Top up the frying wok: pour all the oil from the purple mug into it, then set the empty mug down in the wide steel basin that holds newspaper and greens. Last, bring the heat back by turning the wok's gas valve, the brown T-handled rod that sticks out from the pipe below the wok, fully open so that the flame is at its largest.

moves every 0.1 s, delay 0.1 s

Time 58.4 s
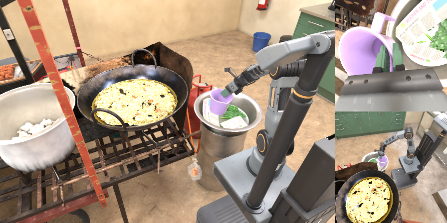C540 R580697519446582521563522575011e608606441

R532538536500517497500
R530539533500515498500
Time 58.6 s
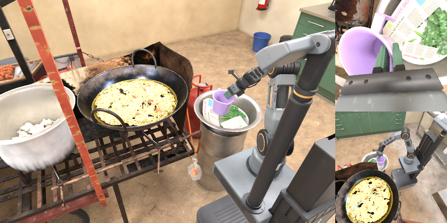C540 R587705527451583528572520566011e610610448

R524540526499512498500
R517542518500509498500
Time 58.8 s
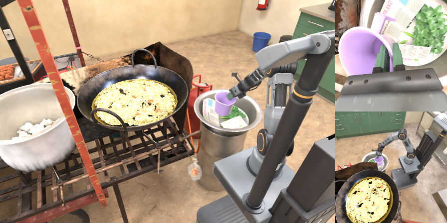C540 R592713533455584531578520559011e611615455

R509542510
R503540505500501500500
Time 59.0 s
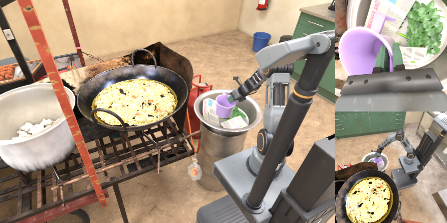C540 R594723535457584534581519556011e612619461

R501534502500501500500
R500525500
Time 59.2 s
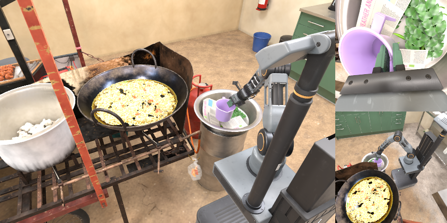C540 R595730536457584534581519555011e613624466

R500516500
R499509500
